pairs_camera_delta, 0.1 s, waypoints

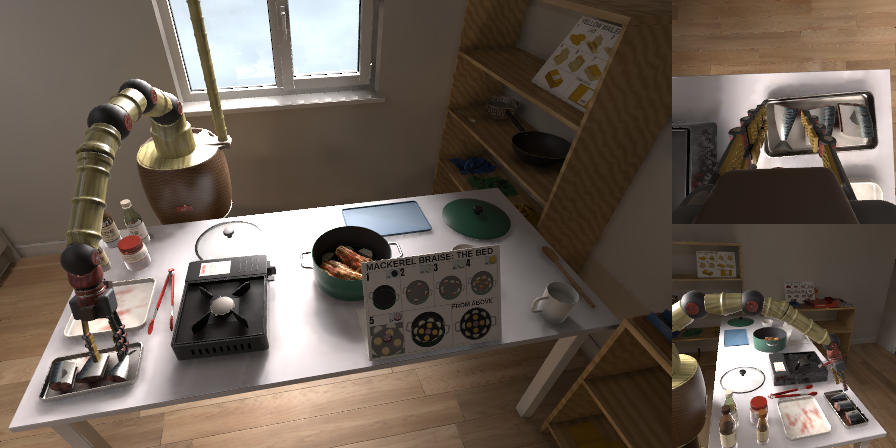R -618 350 1027, 7 95 31, -98 12 -14, 55. Base. Camera 1022, -1 -77 -63

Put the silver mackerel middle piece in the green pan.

position x=-1 y=+11 z=+8 rotation rx=+0.4 ry=+0.4 rz=+0.0 | base forward=+0 left=-1 turn_left=+0.0
